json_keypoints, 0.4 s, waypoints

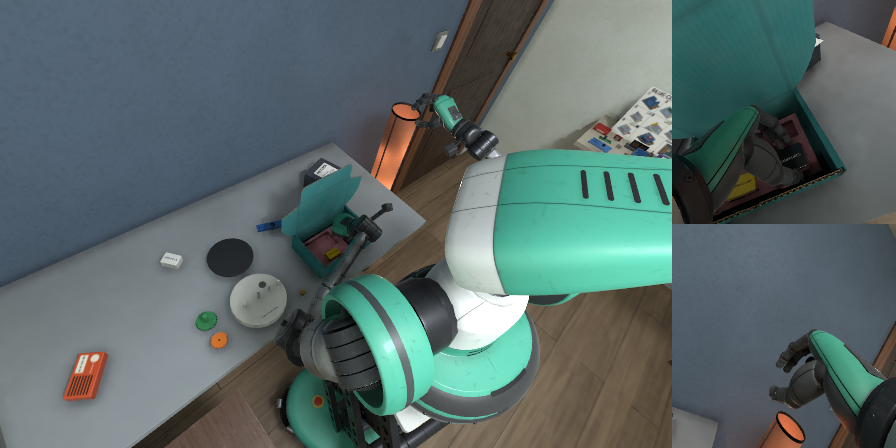R 544 -301 403, 81 15 -56, 55 10 83, 28, tips 14 16 124, 21 58 125, 4 59 125, -10 40 66, -21 39 60. L 430 -72 43, 4 -27 -96, -97 -25 3, 42, tips 16 -2 125, 21 -59 125, 4 -59 125, -10 -40 67, -21 -38 61. Base. Camera -63 390 904, 49 -40 -78, -47 -87 15
{"right": {"points": [446.8, -319.0, 471.2, 531.1, -303.8, 383.8, 557.5, -298.9, 423.1], "thumb": [14.4, 15.9, 124.3], "index": [21.0, 58.5, 125.2], "middle": [4.2, 58.7, 125.2], "ring": [-10.0, 40.3, 65.9], "little": [-21.3, 38.6, 59.9]}, "left": {"points": [425.2, -39.7, 158.1, 399.8, -80.3, 43.9, 459.5, -64.7, 41.7], "thumb": [15.8, -2.3, 125.2], "index": [20.6, -59.3, 124.8], "middle": [3.6, -58.7, 124.6], "ring": [-10.1, -39.6, 66.8], "little": [-21.1, -38.0, 60.7]}, "base": [0.0, 0.0, 0.000]}

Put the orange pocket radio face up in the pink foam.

{"right": {"points": [446.5, -319.0, 470.7, 531.2, -303.7, 383.7, 557.6, -298.8, 423.6], "thumb": [14.7, 16.3, 124.3], "middle": [4.1, 58.7, 124.8], "ring": [-10.1, 40.3, 66.0], "little": [-21.0, 38.6, 59.7]}, "left": {"points": [413.8, -35.5, 217.5, 388.0, -76.3, 103.3, 448.4, -60.5, 101.2], "thumb": [15.7, -2.5, 125.2], "index": [21.0, -58.8, 124.2], "middle": [4.5, -59.6, 125.5], "ring": [-10.1, -39.6, 66.5], "little": [-20.8, -38.0, 60.7]}, "base": [0.3, 0.6, -0.001]}
